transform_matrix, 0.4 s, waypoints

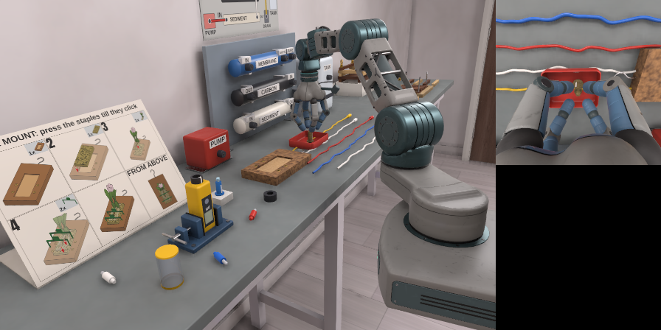R 491 -465 935, 0 0 -100, 83 55 0, 30, tips 0 -25 157, 24 0 157, 0 24 158, -24 0 157. Base. Camera 106 763 1307, 43 -82 -37, -90 -44 -7
matrix: -0.554 0.832 0.001 0.491 0.832 0.554 -0.001 -0.465 -0.001 0.000 -1.000 0.935; gripper: 0.030; thumb: 0.000 -0.025 0.157; index: 0.024 0.000 0.157; middle: 0.000 0.024 0.158; ring: -0.024 0.000 0.157
base: 0.000 0.000 0.000

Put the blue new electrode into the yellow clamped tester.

matrix: -0.606 0.795 -0.004 0.503 0.795 0.606 -0.001 -0.403 0.002 -0.004 -1.000 0.990; gripper: 0.036; thumb: 0.000 -0.028 0.157; index: 0.027 0.000 0.157; middle: 0.000 0.027 0.157; ring: -0.027 0.000 0.157
